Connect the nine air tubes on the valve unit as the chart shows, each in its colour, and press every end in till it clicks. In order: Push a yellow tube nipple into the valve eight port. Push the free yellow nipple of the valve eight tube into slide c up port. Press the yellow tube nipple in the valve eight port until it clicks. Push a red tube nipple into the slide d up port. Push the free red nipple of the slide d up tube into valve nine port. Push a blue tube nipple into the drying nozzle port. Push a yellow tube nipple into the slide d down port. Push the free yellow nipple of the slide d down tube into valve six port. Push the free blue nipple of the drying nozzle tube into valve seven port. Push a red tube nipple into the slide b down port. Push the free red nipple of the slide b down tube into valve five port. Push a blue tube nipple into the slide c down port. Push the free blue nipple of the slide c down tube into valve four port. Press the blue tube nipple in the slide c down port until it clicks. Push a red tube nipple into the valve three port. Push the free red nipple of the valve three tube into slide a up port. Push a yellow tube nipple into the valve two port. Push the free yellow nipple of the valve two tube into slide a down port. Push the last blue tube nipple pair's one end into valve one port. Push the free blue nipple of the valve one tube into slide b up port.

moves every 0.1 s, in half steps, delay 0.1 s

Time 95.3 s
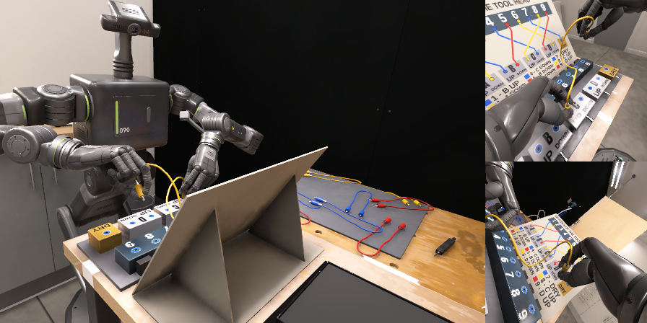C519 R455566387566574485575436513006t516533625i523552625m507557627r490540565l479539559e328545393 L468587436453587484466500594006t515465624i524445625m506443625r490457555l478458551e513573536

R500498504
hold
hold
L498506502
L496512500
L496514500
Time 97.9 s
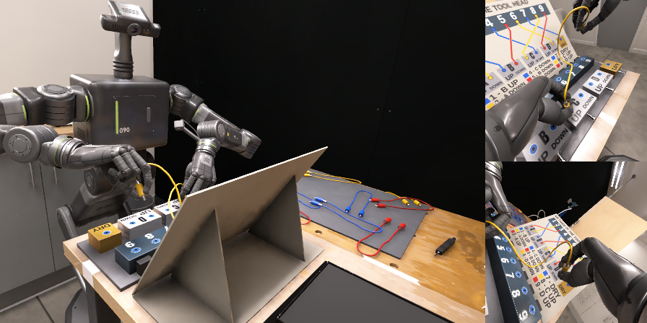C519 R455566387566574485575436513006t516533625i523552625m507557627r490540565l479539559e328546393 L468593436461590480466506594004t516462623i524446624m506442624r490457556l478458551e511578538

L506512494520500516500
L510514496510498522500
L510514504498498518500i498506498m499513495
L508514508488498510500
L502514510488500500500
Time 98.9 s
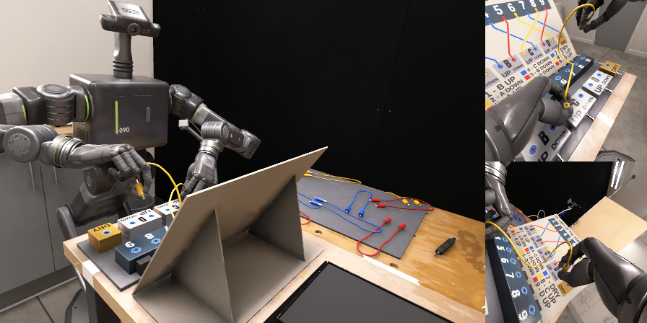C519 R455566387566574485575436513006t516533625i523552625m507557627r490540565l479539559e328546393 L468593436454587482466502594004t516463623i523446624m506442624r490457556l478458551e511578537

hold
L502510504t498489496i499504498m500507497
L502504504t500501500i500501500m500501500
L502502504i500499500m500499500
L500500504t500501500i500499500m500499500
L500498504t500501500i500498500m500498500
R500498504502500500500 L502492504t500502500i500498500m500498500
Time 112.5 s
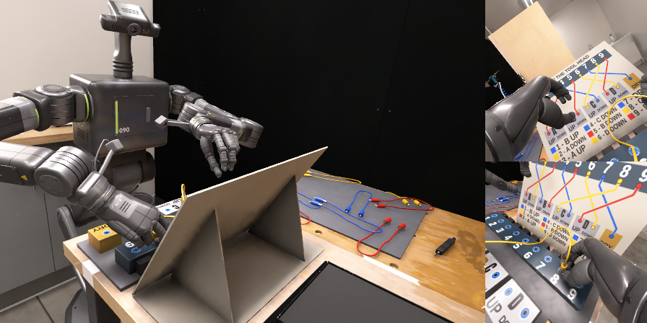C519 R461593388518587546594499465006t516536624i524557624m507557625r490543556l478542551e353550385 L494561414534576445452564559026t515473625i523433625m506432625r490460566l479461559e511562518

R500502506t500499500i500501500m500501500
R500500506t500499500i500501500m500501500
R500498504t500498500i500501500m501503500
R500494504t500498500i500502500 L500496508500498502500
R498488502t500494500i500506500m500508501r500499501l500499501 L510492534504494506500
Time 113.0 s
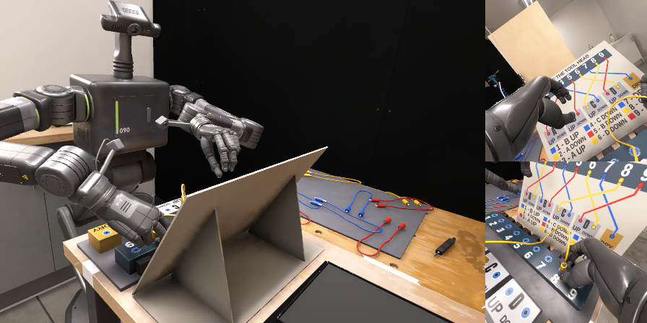C519 R461593389517587546594500466011t515534624i524560625m507559625r490543556l478542551e353550385 L495561414534576445451564559026t515473625i523433625m506432625r490460566l479461559e511562518

R498478500t500492500i500509500m499509500r500497503l500500503 L525488564508490510500
R496462496t500494500i500506501m499507500r500498506l500499503 L535484590512488514500e527484556
R498446496l501498506e498478498 L539482602514486516500e527478566
R496436494r500500503 L541480608514486518500e525476570
R494432494r500500502l500500503 L541480608514486518500e521478572
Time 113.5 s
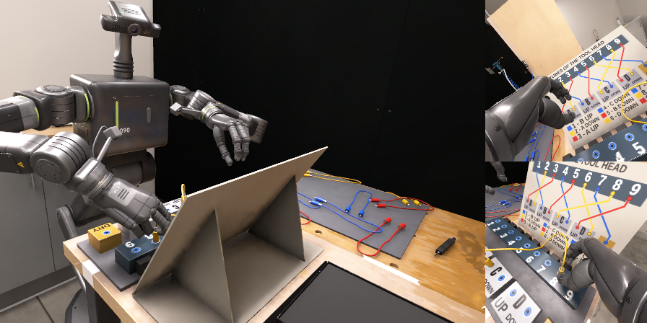C519 R461585388517587546594500466027t515526624i524568625m506568625r490540562l479539556e352548385 L502559433531584455440554559026t515473625i523433625m506432625r490460566l479461559e515559528

R486434496498502502500r500500502l500500502 L543482606516484518500e519478574
R480434500496504502500r500500502 L541480606516484516500e513476574
R472438504492504502500r500500502 L541480606516484516500e509476574
R464444508490506504500r500500502 L541482606516486518500e505478576
R458448512488508506500 L543482606516486518500e501478580
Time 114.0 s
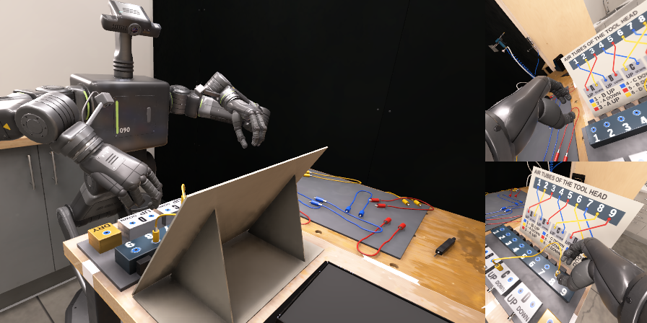C519 R456569387517589542593500463027t515526624i524568626m506568625r490540565l478539559e349542385 L512555460523593470425536556026t515473625i523433625m506432625r490460566l479461559e520554548

R454452517488510506500 L543482606514484518500e497476584
R452456517488510506500 L541482606514484518500
R452460517488510506500 L541482606516484518500
R456464515488508506500 L541480604516486516500
R462468514488508506500 L541482604516486516500e477466584
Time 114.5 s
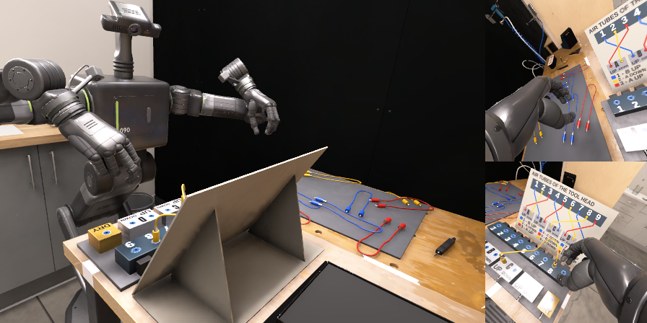C519 R444558390516594531589500455027t515526624i524568626m506568625r490540566l478539559e340538388 L523551487510598485414516548026t515473625i523433625m506432625r490460566l479461559e519549569

R468474512490506506500 L537484594514488516500e475466578
R472478510492504504500 L533486580510488514500
R476482506494504504500 L525490562508490510500
R480484506496504504500 L519492546508492508500
R488490504498502502500 L510494526
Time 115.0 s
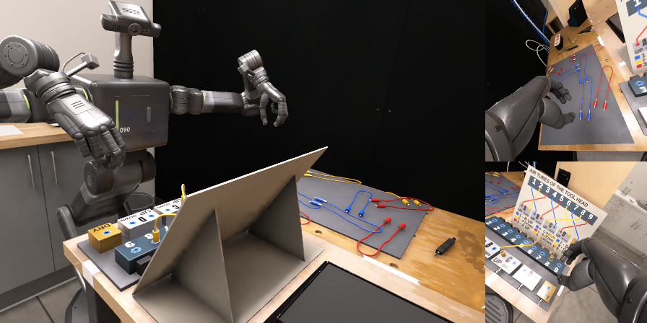C519 R437553392514596523587500450027t515526624i524568626m506568625r490540566l478539559e336536390 L531547508500600495409502540026t515473625i523433625m506432625r490460566l479461559e513543586

hold
hold
hold
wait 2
R500500498 L500500500
hold
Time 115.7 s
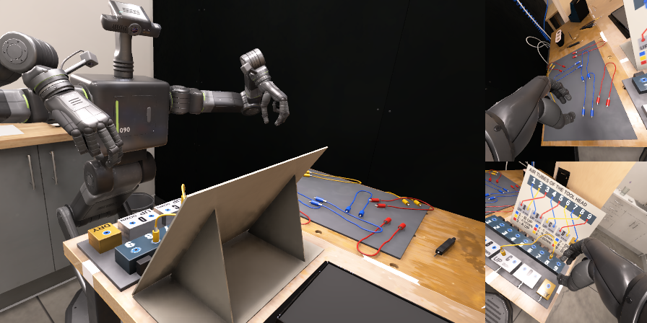C519 R436552392513597523586500450027t515526624i524568626m506568625r490540566l478539559e335535390 L531547510499600497408500539026t515473625i523433625m506432625r490460566l479461559e512542587

hold
hold
B500503499
B500512498
B500524495
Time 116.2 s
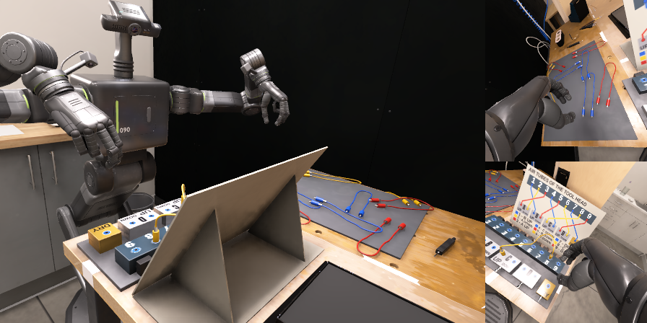C519 R436552392513596523586500450027t515526624i524568626m506568625r490540566l478539559e335535391 L532547510499600497408500540026t515473625i523433625m506432625r490460566l479461559e513542587

B501537492
L508502510 B501548490
B501556489
B501561488
B501562487
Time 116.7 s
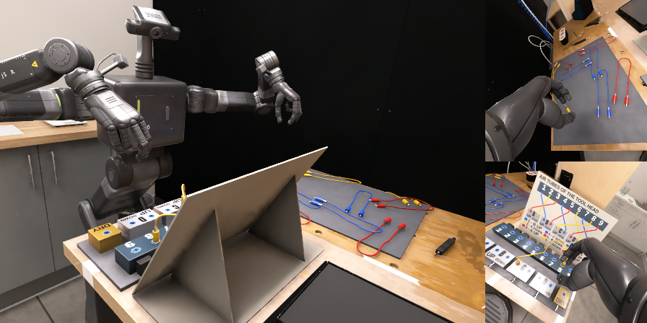C519 R447552409514597522585500447027t515526624i524568626m506568625r490540566l478539559e345535407 L547547523498600497409500542026t515473625i523433625m506432625r490460566l479461559e527542600

B501561487
B501557488
B501550490
B501540492
B501529494
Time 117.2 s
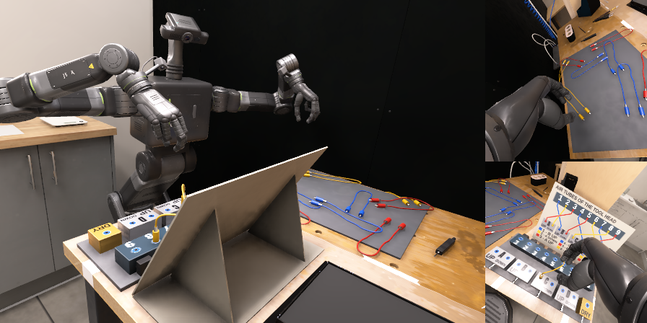C519 R463552429515597521582500443027t515526624i524568626m506568625r490540566l478539559e360536433 L567548540498600497411500546026t515473625i523433625m506432625r490460566l479461559e552542616

B500516496
hold
hold
hold
hold
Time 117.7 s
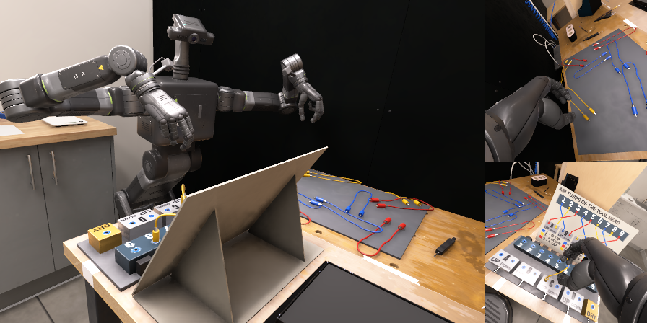C519 R464552432515596522582500443027t515526624i524568626m506568625r490540566l478539559e364536439 L570547541499600497412500547026t515473625i523433625m506432625r490460566l479461559e558542619

hold
hold
hold
hold
hold
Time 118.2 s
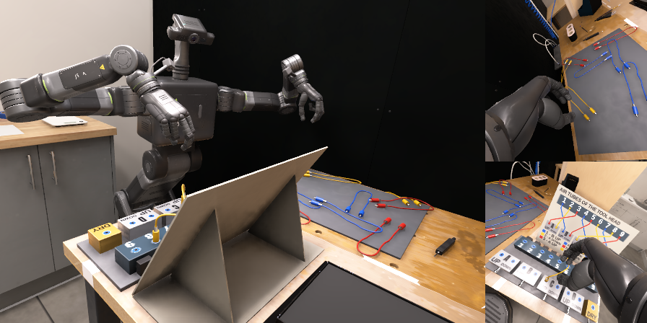C519 R465552432515597521582500443027t515526624i524568626m506568625r490540566l478539559e365535439 L571547542498600497412500547026t515473625i523433625m506432625r490460566l479461559e558542620

L492504490500512500500t500501500i500499500m500499500
L486510480500524500500
L480514470500534500500
L478516466500538500500
L476516464500540498500
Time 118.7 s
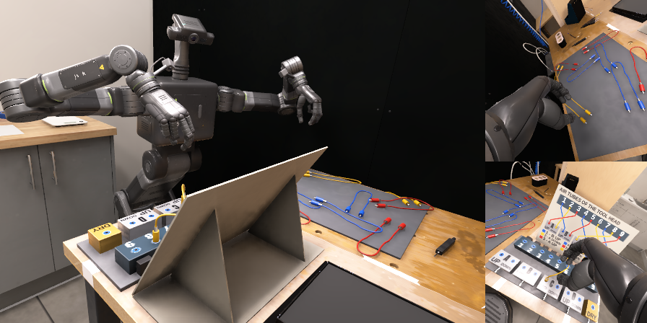C519 R465552432515597521582500443027t515526624i524568626m506568625r490540566l478539559e365535439 L567550537498600498422500562028t515474625i523432625m506432625r490460566l479461559e558543620

L476516464498540498500
L476516464498540500500
L478516466500538500500
L478516466500540500500
L476516464498540500500
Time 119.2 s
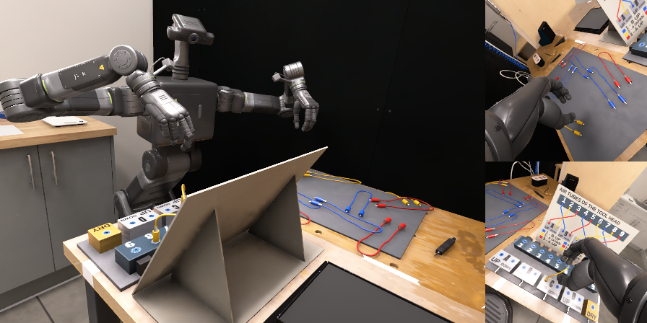C519 R465552432515597521582500443027t515526624i524568626m506568625r490540566l478539559e365535439 L562554528498600498448500585028t515474625i523432625m506431625r490460566l479461559e559547617

L476516464498540500500
L476516466500540500500
L476516466500540500500
L478516466500540500500
L476516466498540498500
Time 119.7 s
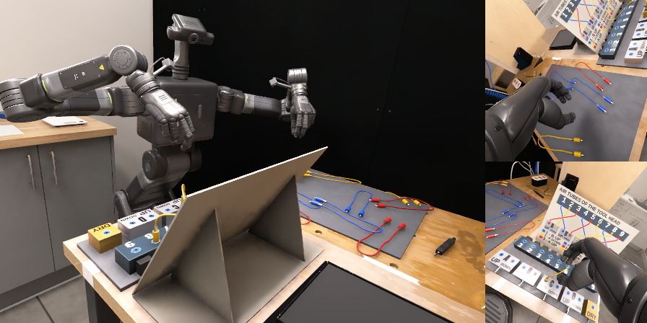C519 R465552432515597521582500443027t515526624i524568626m506568625r490540566l478539559e365535439 L555559519498600499481501598028t515474625i523432625m506431625r490460566l479461559e561550610

L476516464498538498500
L476518466500538500500
L478518466500540500500
L476518466500540500500
L476518466500540500500e502512460
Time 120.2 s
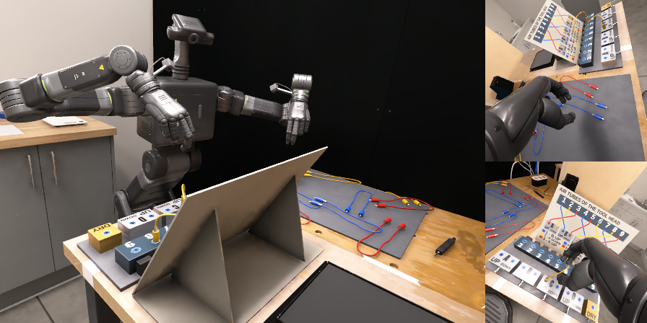C519 R465552432515597521582500443027t515526624i524568626m506568625r490540566l478539559e365535439 L549563510498600499516501599028t515474625i523432625m506431625r490460566l479461559e562555601

L476520466500540500500e502510458
L476522466498540498500
L476524466498538498500
L478524466500540500500
L476526466500540500500
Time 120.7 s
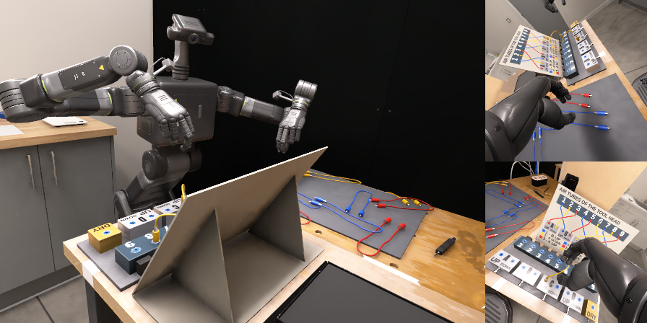C519 R465552432515596522582500443027t515526624i524568626m506568625r490540566l478539559e365536439 L543569501499600500549501587028t515474625i523432625m506431625r490460566l479461559e562558589

L476528466500540500500
L476534466500538498500
L478538468500538498500
L476544468498540500500
L476546468498540500500
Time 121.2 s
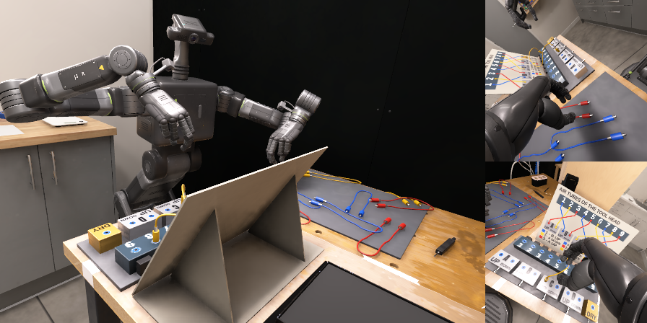C519 R465552432515596522582500443027t515526624i524568626m506568625r490540566l478539559e365536439 L537578491500600500577500564028t515474625i523432625m506431625r490460566l479461559e559562575

L478542472500534500500
L482536476500530498500
L486528482500524498500
L490520486498518500500
L494510494
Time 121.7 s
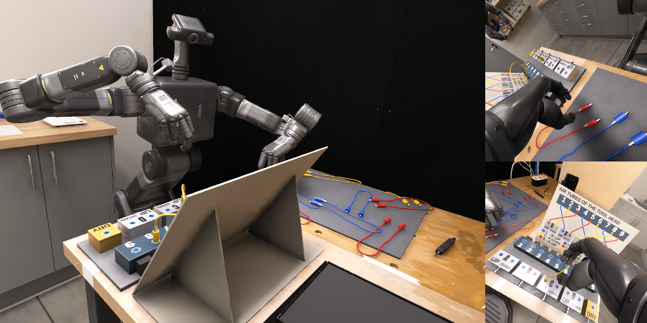C519 R465552432515596522582500443027t515526624i524568626m506568625r490540566l478539559e365536439 L533588485500600501591500541028t515474625i523432625m506431625r490460566l479461559e555566564

hold
L500498502500500500500
hold
hold
L496520516
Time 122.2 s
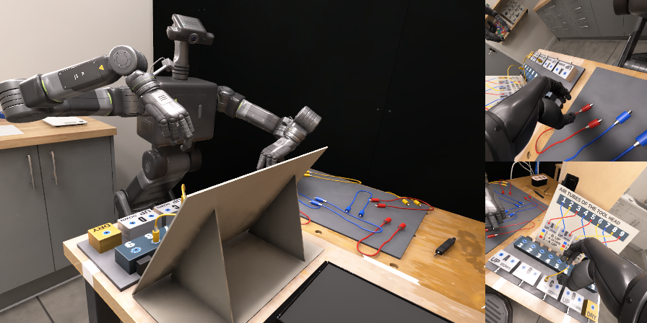C519 R465552432515596522582500443027t515526624i524568626m506568625r490540566l478539559e365536439 L532589484500600500592500539028t515474625i523432625m506431625r490460566l479461559e554566562

L494542528500500498500
L494554532
L496550524
L496544512
L498536506e498512512
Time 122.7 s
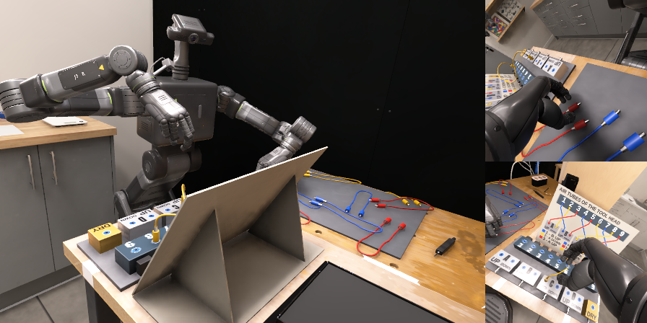C519 R465552432515596522582500443027t515526624i524568626m506568625r490540566l478539559e365536439 L531600489500600500592499539028t515474625i523432625m506431625r490460566l479461559e554572568

L500520502
hold
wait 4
L500498504
L500496506
hold
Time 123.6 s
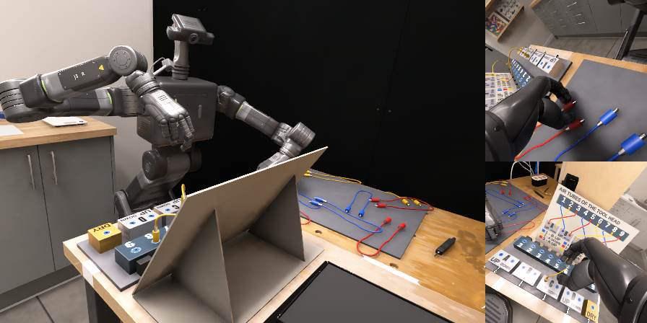C519 R465552432515596522582500443027t515526624i524568626m506568625r490540566l478539559e365536439 L531604489500600500592499539028t515474625i523432625m506431625r490460566l479461559e554573569

hold
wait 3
L500500502
hold
L500498502t500494500i500504500m500505500
hold
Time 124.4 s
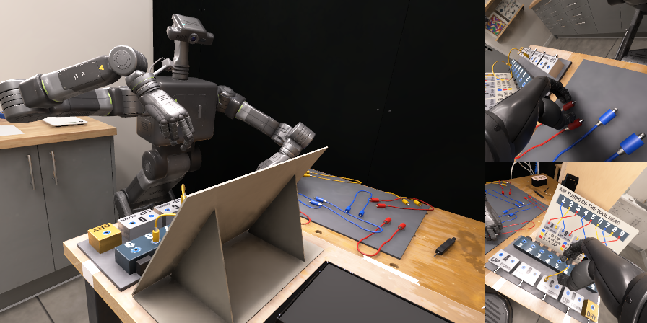C519 R465552432515596522582500443027t515526624i524568626m506568625r490540566l478539559e365536439 L531604489500600500592499539027t515474625i523432625m506432625r490460566l479461559e554573570

Lt500494500i500504500m500505500
Lt500495500i500504500m500505500
Lt500495500i500504500m500505500
Lt500495500i500504500m500506500
Lt500498499i500504500m500501499
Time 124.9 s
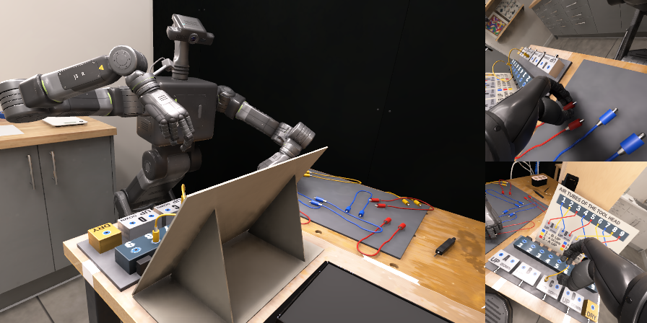C519 R465552432515596522582500443027t515526624i524568626m506568625r490540566l478539559e365536439 L531604489500600500592499539011t515466625i523439625m506440626r490460566l479461559e554573570

Lt500498499i500501500m500502499
Lt500493498i500501499m500503498r500500499
Lt501488497i499503499m500506498r500500497l500499498
Lt501485495i499506498m500507497l501500497
Lr500500497l501500497
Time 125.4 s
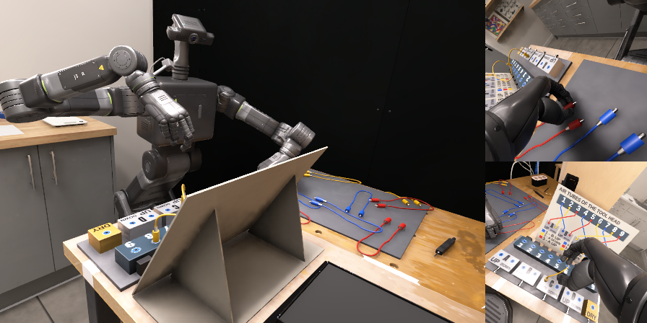C519 R465552432515596522582500443027t515526624i524568626m506568625r490540566l478539559e365536439 L531604489500600500592499539009t515464624i523440625m506441625r490460564l479461558e554573570

Lr500500497l501500497
Lm499507497r500500497
Lr500500497l500500498
Lt501488496r500500497l500500498
hold
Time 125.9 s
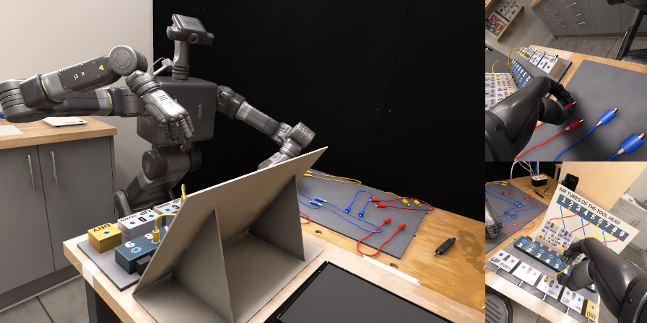C519 R465552432515596522582500443027t515526624i524568626m506568625r490540566l478539559e365536439 L531604489500600500592499539008t515464624i524440625m506441625r490460560l479461554e554573570

L500494504r500499498l500499498
L500468504
L498436502500498502500
L492410496504490506500r499499499l500499499
L484402492508482510500
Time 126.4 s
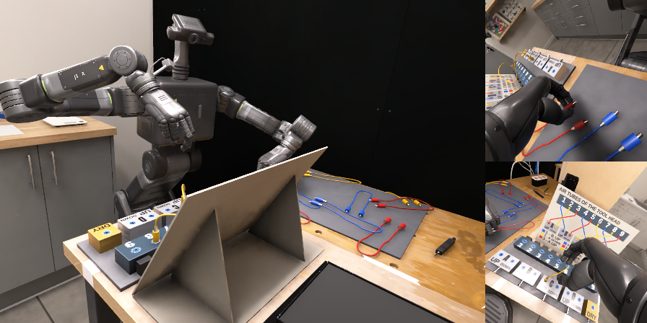C519 R465552432515596522582500443027t515526624i524568626m506568625r490540566l478539559e365536439 L531596489499600501592500540008t515464624i524440625m506441625r490459557l479460552e555571569

L478398490512474512500
L476398488512470514500r500499499l500499499
L474400486512470516500
L474404488514470516500e504450478
L476406488514468516500
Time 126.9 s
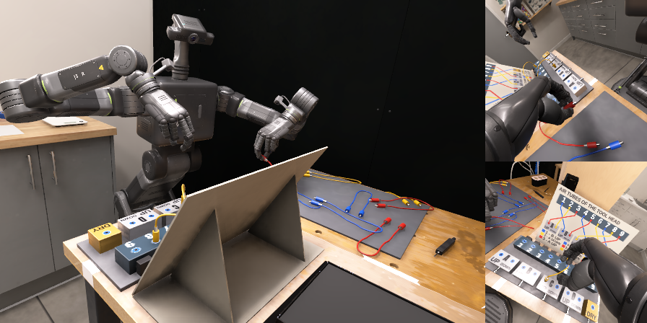C519 R465552432515596522582500443027t515526624i524568626m506568625r490540566l478539559e365536439 L524571486487599509580505560008t515464624i524440625m506441625r490458556l478458551e556561562

L476406488512468516500
L476410488512470516500
L476410488514470516500
L474410488514470516500
L476410488512468516500
